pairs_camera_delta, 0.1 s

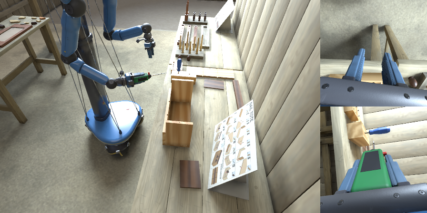R -123 -207 1469, 93 -23 28, 1 -75 -66, 46. L -72 -421 1693, 13 73 67, 30 -67 67, 36. Base. Camera 993, -1 -72 -69

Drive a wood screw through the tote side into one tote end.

R: position x=+0 y=+0 z=-1 rotation rx=+0.1 ry=+0.2 rz=-0.2 grip=-10 | L: position x=+0 y=+0 z=+0 | base forward=+6 left=+18 turn_left=-6.6
